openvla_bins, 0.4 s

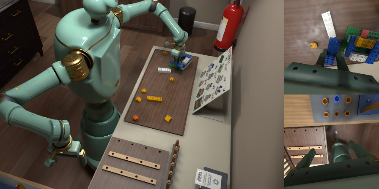R -294 272 935, -2 70 72, -99 -9 6, 110. L 240 -223 1595, -2 69 72, 61 -57 56, 31. Base. Camera 1091, 2 -70 -72

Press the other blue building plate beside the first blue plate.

128 128 128 128 128 128 255 160 85 167 128 122 123 0 128 128 128
